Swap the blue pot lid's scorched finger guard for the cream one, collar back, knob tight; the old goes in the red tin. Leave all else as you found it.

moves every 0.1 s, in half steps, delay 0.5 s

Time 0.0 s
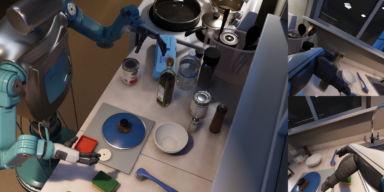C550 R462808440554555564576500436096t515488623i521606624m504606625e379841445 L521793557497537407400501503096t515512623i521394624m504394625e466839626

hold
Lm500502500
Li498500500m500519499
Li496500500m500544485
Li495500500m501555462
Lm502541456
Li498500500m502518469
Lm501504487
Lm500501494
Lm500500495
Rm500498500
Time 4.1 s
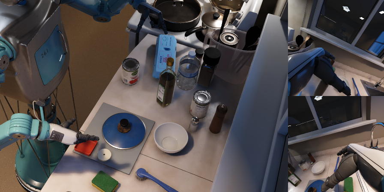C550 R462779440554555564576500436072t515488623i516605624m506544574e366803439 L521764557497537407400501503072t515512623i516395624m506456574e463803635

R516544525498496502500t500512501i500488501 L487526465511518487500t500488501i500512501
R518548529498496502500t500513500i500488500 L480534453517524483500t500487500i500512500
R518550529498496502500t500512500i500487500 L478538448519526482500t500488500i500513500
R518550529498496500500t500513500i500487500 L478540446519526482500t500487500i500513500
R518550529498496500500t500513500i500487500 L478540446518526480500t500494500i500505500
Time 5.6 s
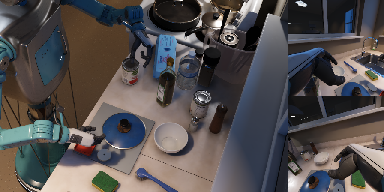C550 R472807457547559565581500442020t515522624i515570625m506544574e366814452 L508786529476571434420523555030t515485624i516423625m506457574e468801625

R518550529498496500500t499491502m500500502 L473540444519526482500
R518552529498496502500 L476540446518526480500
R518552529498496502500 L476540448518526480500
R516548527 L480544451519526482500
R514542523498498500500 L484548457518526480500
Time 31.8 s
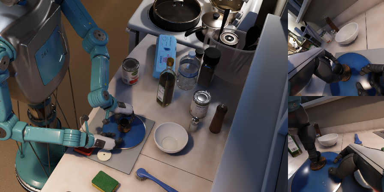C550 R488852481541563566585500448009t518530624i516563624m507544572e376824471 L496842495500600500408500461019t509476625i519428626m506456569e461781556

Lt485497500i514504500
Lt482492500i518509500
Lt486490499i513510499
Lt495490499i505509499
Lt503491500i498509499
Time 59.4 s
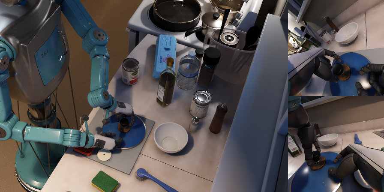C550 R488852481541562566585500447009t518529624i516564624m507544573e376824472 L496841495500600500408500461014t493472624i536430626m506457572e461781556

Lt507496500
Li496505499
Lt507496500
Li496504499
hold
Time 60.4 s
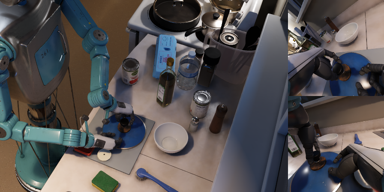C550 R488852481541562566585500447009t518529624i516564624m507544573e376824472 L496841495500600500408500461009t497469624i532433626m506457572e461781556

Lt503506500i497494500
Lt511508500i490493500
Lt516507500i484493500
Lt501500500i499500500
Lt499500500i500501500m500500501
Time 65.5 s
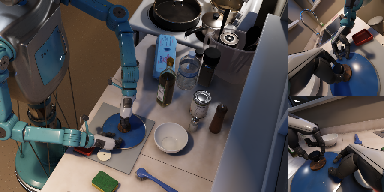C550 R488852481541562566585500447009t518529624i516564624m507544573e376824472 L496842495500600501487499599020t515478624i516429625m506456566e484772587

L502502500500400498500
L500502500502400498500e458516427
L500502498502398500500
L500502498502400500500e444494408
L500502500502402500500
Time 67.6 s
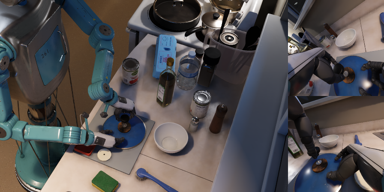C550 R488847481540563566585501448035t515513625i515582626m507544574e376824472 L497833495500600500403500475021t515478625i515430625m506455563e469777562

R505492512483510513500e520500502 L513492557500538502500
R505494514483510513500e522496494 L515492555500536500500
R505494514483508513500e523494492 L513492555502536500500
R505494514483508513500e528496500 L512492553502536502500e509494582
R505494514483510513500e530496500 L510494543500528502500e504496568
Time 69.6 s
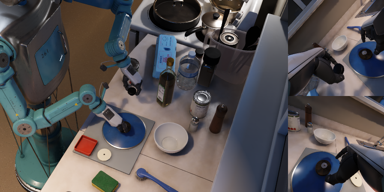C550 R491840489524594524570500429044t515506624i515587626m507544574e396822475 L503824526500600500414500551021t515478625i515430625m506455563e487772612

R500520500e494502500
Re498500500
hold
hold
Rt500506500i500495500
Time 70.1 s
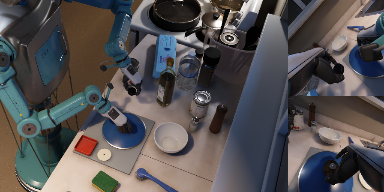C550 R496847495524594524571500429044t515506624i515587626m507544574e400820473 L503824526500600500414500551021t515478625i515430625m506455563e487772612

Ri500490500
Ri500495500
Rt500504500i500495500
Rt500502500i500498500
Rt501506500i501493500m500500498
Rt500510499i501490499m500500497
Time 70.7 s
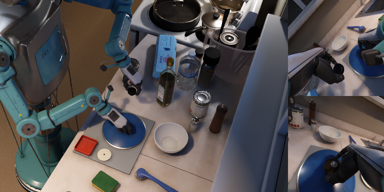C550 R496850495524594524571500429040t515509624i515585626m507544574e400820473 L503824526500600500414500551021t515478625i515430625m506455563e487772612

Rm500500497
R500488502t500511499i501489499m500500497
R500466502t500512499i501489499m500500497
R496446496500502500500m500500497
R485440491500504500500m500500497 L500500500
R462456479500510500500
R433482463500518500500t501511499m500500497
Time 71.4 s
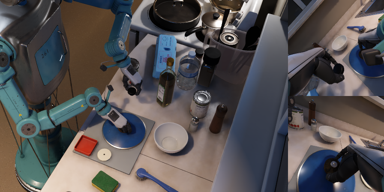C550 R496850495524594524571500429035t515512624i515581625m507544571e400820472 L503824526500600500414500551021t515478625i515430625m506455563e487772612

R414502451500524500500e428512474
R405508446500526500500e417508471
R403508446500526502500m500501498
R403508446500526502500
R412516449500524500500
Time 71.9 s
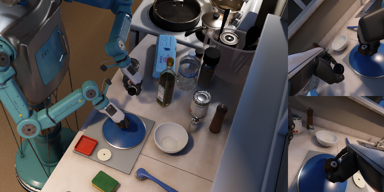C550 R492838493525594524568500427035t515512624i515580625m507544567e400820471 L503824526500600500414500551021t515478625i515430625m506455563e487772612

R424526456498522500500
R445536468498516502500
R470542482e459492493
R489536493e479494494
hold
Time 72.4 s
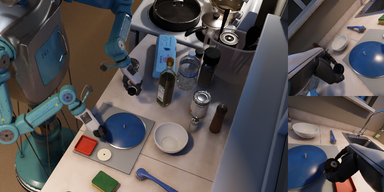C550 R467839479530594518550500413035t515512624i515580625m507545563e378822465 L503824526500600500414500551021t515478625i515430625m506455563e487772612

hold
R500500502 L500500500
Lt501483496
R500502500
R500504502
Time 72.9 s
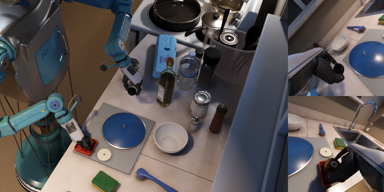C550 R455848471531594513540500408035t515512624i515581625m507545563e363820463 L503824526500600500414500551021t515478625i515430625m506455563e487772612

R500508502
R500510502
R500510500
R498510500
R498510500
R500510500t502511500
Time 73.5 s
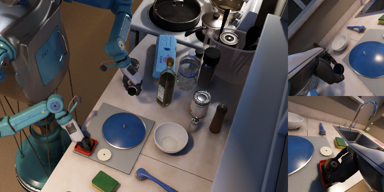C550 R455849472531594513540500408035t515512624i515580625m507545563e363820463 L503825526500600500414500551021t515478625i515430625m506455563e487772612

R500510500
R500510500
R500510500
R500510500
R500508500
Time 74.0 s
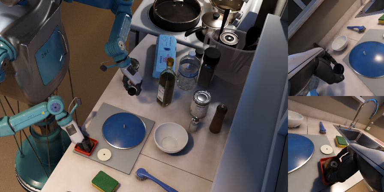C550 R455852472531594513540500408035t515512624i515580625m507545563e362820464 L503825526500600500414500551021t515478625i515430625m506455563e487772612

R500500500
hold
hold
hold
hold
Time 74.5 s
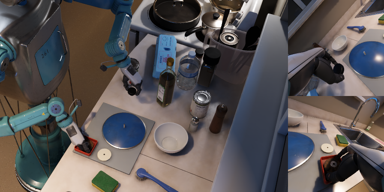C550 R455854472531594514540500408035t516512625i515581625m507545563e361820464 L503824526500600500414500551021t515478625i515430625m506455563e487772612

hold
Rt499510499i500490499
Rt500504500i500495500
Rt500499500i501500500
Ri500501500
Rt500498500i500502500
R500484500t500499500
R500462500
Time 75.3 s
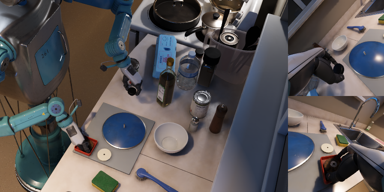C550 R455854472531594514540500408035t516512625i515581625m507545563e361820464 L503825526500600500414500551021t515478625i515430625m506455563e487772612

R502450498500502498500m500499502
R508450495502504496500t499500500m500499506
R511464491501510490500m500498507
R513482489503518482500m500499507
R513496489502524478500m500500505
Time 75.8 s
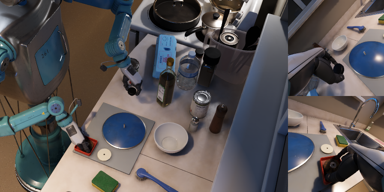C550 R455852472531594513540500408039t516510625i515583626m507545563e362820464 L503825526500600500414500551021t515478625i515430625m506455563e487772612

R517502487504526476500e492508523
R521506484504526474500m500501502
R523508484502526474500
R525508484502526474500
R525510484504526474500
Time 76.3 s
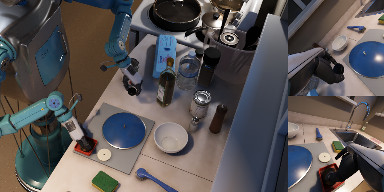C550 R458843470542590511530498405038t516510625i515583626m507543571e364821466 L503825526500600500414500551021t515478625i515430625m506455563e487772612

R521512486504524474500
R515514491502524476500
R508512495502522480500
R504510500503516484500
R500506500501508490500
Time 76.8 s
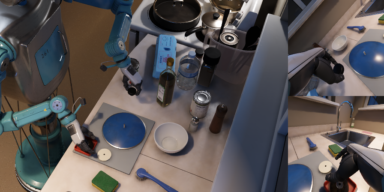C550 R465844465563578501506497400038t516510625i515583626m507544574e363824473 L503825526500600500414500551021t515478625i515430625m506455563e487772612

R500502500500504496500
hold
hold
R520508496t500498500i500503500e519502492
R538518493498500502500t500496500i500504500
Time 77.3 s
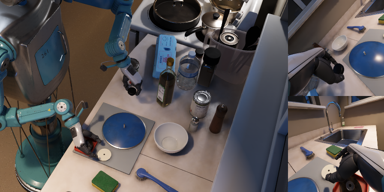C550 R468846463576565490487500401038t516510625i515583626m507544574e364826483 L503825526500600500414500551021t515478625i515430625m506455563e487772612

R536528493496498502500
R522534498
R508534499
R502532500
R500520500
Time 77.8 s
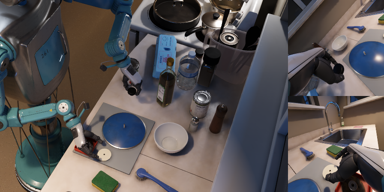C550 R471847462576564489486500401040t515509625i515585626m507544574e365826483 L503824526500600500414500551021t515478625i515430625m506455563e487772612

R500508500
Rt498500499
hold
Ri500498500
Rt497506500i500493500
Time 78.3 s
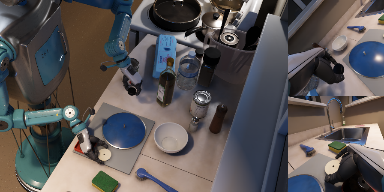C550 R475856462576564489487498401044t516506625i515587626m507544574e370826483 L503824526500600500414500551021t515478625i515430625m506455563e487772612

Rt498506500i500491500
Ri500496500
Rt498505500i500501500
Rt498505500
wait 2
Rt497504500i500501500
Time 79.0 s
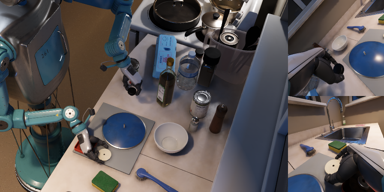C550 R475856462576564489487499401040t517508624i515583626m507544574e370826483 L503825526500600500414500551021t515478625i515430625m506455563e487772612

Rt497501500i500499500
Rt498505500i501495500m500500499
Rt498508499i501491499m500500497
Rt498511499i501490499
Rm500500497
Rt498511499i501488499m500500497
Rm500500497
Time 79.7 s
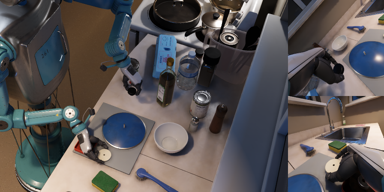C550 R475856462576564489487499401037t517512624i515584626m507544574e370827484 L503825526500600500414500551021t515478625i515430625m506455563e487772612

Rt498510499m500500497
R500496500
R500474500m500500497 Lt500483496
R500448502e503498492
R507430513500496500500t501510499m500500497e509498491
R516430523500488500500e515500493
R520450528500476500500e509498481
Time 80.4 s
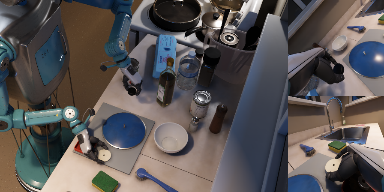C550 R475856462576564489487499401034t518514624i515583625m507544567e370826483 L503825526500600500414500551021t515478625i515430625m506455563e487772612

R523472530500468500500m500501499e499494466
R523488534500462500500
R527494538500462500500
R529498540500462498500
R529500542500462498500
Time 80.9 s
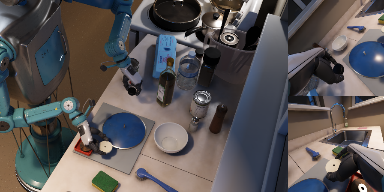C550 R477842465576565494493499400034t516514624i516582625m507544564e372826482 L503825526500600500414500551020t514478624i516429625m506455563e487772612

R530502544500460500500t502511499i500489500
R529500542500462500500
R531500542502462500500e526482454
R531500542502462500500
R529500542500462500500
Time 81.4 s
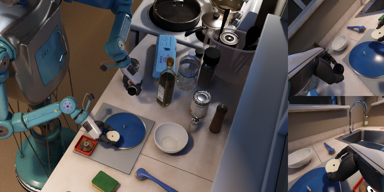C550 R484839476574564519527498404034t516514624i516582625m507545563e372824473 L503825526500600500414500551020t514478624i516429625m506455563e487772612

R527504538500466500500
R520510526500476500500
R511516513500486500500
R502512506
Lt502483496
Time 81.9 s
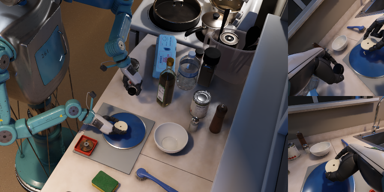C550 R492839489563564544558498419034t517514625i515582626m507545563e379821463 L503825526500600500414500551020t514478624i516429625m506455563e487772612

hold
R500500500
hold
R500502504
R500504506
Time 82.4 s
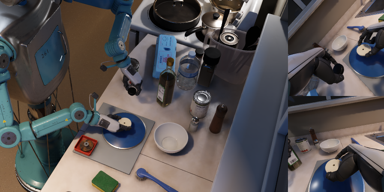C550 R495842494555564553570498429034t517514625i515582626m507545563e384818459 L503825526500600500414500551020t514478624i516429625m506455563e487772612

R500508506
R500510502
R500510500
R500510500
R500510500
R500510500
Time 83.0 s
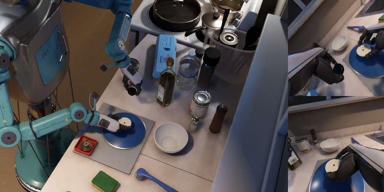C550 R495842495555564553570498429034t517514625i515582626m507545563e384818459 L503825526500600500414500551021t514478624i516429625m506455563e487772612

R500510500
R500510500
R500512500
R500512500
R500510500
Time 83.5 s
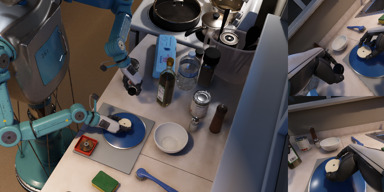C550 R495845495555564553570498429034t517514625i515582626m507545563e383819461 L503825526500600500414500551021t514478624i516429625m506455563e487772612

R500510500
R500510500 Lt503483496i501515497
R500508500
R500504500
hold
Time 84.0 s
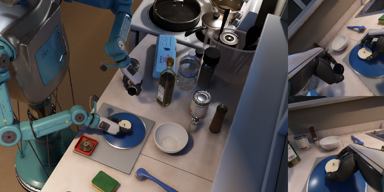C550 R495848495555564553570498429034t517514625i515582626m507545563e383820462 L503825526500600500414500551021t514478624i516429625m506455563e487772612

hold
Rt500505500i501495500
R500496500t499500500i499500500
R500478500t500499500i500501500
R498458498t500499500i500502500e506488477 Lt500484496i503516496
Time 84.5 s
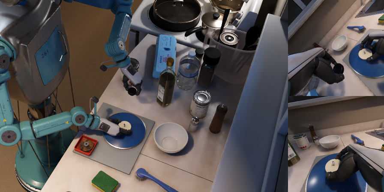C550 R495850495555564553570498429034t518514625i515582626m507545563e383820462 L503824526500600500414500551020t516477624i514429626m506455563e487772612

R491452493496498502500t500499500e505482465
R481458486493496507500e499480460
R464472475485492513500t499497500i500499500m500499504
R449486466477488518500m500498507
R443494461475486518500t498498500m500498507
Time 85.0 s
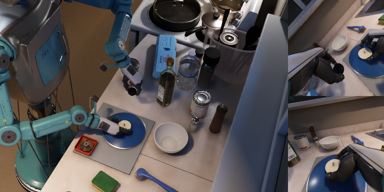C550 R495847495555564553570498429037t517513625i514584626m507545563e383820462 L503825526500600500414500551020t516477624i514429626m506455563e487772612

R442498459474486520500m500500506
R442498459474486520500m500501504
R440498459474486520500m500501503
R440498459474486520500
R441498461474488520500
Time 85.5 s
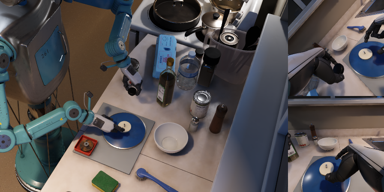C550 R486840488545576547575496434038t516510625i515584626m507543568e381813450 L503824526500600500414500551020t515477624i515429626m506455563e487772612

R443498461476488520500
R443500461476486520500e481448463
R443504461474486520500
R447508464476488520500
R464514477481490516500
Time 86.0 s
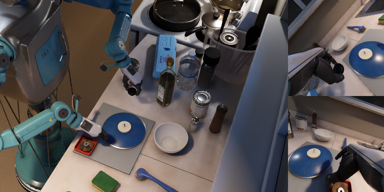C550 R469840477525592530583495445039t515510625i515584626m507544574e375802437 L503825526500600500414500551020t515477624i515429626m506455563e487772612

R485514491487494511500
R498510496493496507500
R500504500496498502500
hold
hold
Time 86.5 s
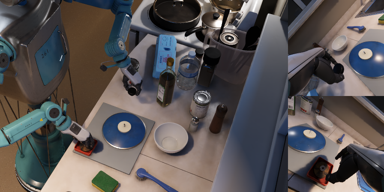C550 R454841466506599510589499455039t515510625i515584626m507544574e369790429 L503825526500600500414500551020t515477624i515429626m506455563e487772612

R505502508t500502500i500499500
R507504513500502498500t500507500i500493500
R509504517t500511500i500490500
R507506517500500498500t500510500i500489500
R507506515498500498500t500510500 Lt499484496
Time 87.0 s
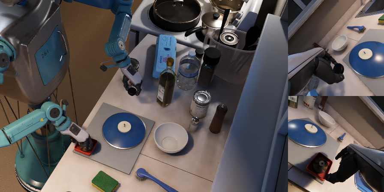C550 R452843465502600505591500458039t515510625i515584626m507544574e370790429 L503825526500600500414500551020t515477624i515429626m506455563e487772612

R507508515498500498500t500503500i500494500
R507512513500500498500t500504500
R505514510500500498500t500502499i501494499
R503516508t500502500i500499500
R502518506
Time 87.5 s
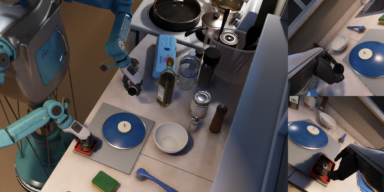C550 R454844469503600505590499457023t515520625i515573626m507544574e372794431 L503825526500600500414500551020t515477624i515429626m506455563e487772612

R502518502i500501500
R500518500 Lt503484496
R500518500
R500518500
R500512500
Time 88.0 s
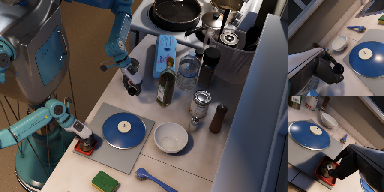C550 R456847472505600504590497457016t515525624i515567626m507544574e373798434 L503825526500600500414500551020t513477624i515429626m506455563e487772612

hold
hold
Rt500506500i500495500
hold
Rt500507500i500495500
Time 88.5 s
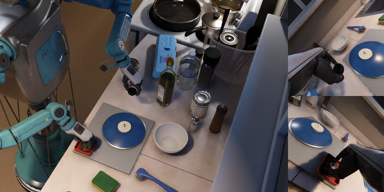C550 R456852472505600504590497457016t515525625i516568625m507544574e373800435 L503824526500600500414500551020t515478624i515429626m506455563e487772612

Rt500506500i500495500
Ri500499500
Rt500505498i500495498
Rt501510496i502490496m500500497
Rt501514495i502486495
Ri502488496m500500497
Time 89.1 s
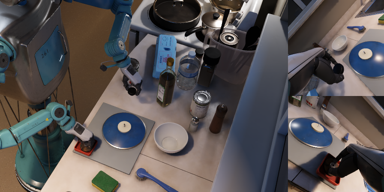C550 R456852472505600504590498457008t515530625i515563626m507544574e373800436 L503825526500600500414500551020t515478624i515429626m506455563e487772612

Rm500500497
Rm500500497
Rm500500497
hold
R500488502m500500497
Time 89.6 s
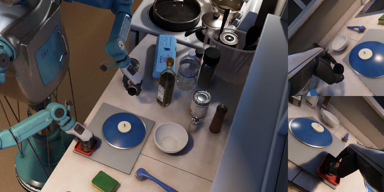C550 R456852472505600504590498457006t515531624i515562625m507544571e373800436 L503825526500600500414500551020t515478624i515429626m506455563e487772612

R502462502
R521442510500496498500
R548436526500490500500m500500497e558502503
R572452540500486500500e584514519
R588476549500484500500e591522533
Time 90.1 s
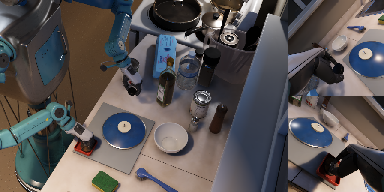C550 R456852472504600504590498457006t515532624i516562625m507544567e373800436 L503825526500600500414500551020t515478624i515429626m506455563e487772612

R593494555500482500500
R595498554500480500500
R593498553500480500500
R590498551500482498500
R572506542500486498500
